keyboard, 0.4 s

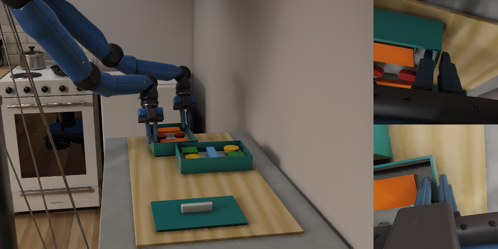R -134 564 1697, 9 90 -43, -98 0 -20, 13. L -4 565 1896, 8 90 -43, 98 1 20, 13. Base. Camera 627, 0 28 96, 100 1 0

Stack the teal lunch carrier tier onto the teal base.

R> x13 L> x13
